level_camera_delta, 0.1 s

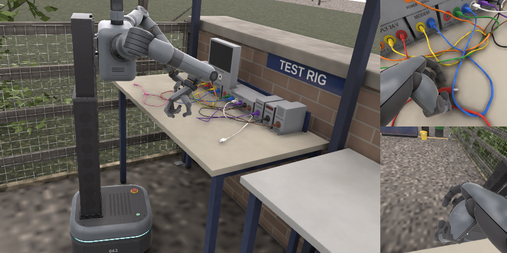R -8 577 1364, 15 88 -45, -99 15 -4, 18, tips 17 23 108, 26 71 109, 6 44 75, -13 40 67. L -3 723 2038, -4 90 -42, -92 -20 -34, 10, tips 17 -28 108, 26 -65 109, 6 -43 75, -13 -40 67. Base. Camera 1568, 3 41 91, 100 -7 0

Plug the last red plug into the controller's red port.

R500500500500500500501t500500500i500500500m500500500r500500500 L500504499500500500501t500500500i500500500m500500500r500500501
